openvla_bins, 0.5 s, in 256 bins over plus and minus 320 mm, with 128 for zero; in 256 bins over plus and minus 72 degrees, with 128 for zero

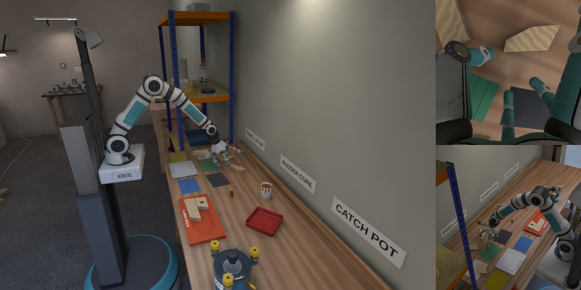R 47 98 1546, 38 78 49, -25 60 -76, 73, tips 0 -44 146, 113 -37 129, 26 36 147, -26 36 147, -112 -37 130. Base. Camera 780, -1 -92 -40

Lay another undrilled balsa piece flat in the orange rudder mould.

151 133 125 127 155 176 117 128 128 128 128 128 128 128 128 128 128 128 128 128 128 128 128 128 128
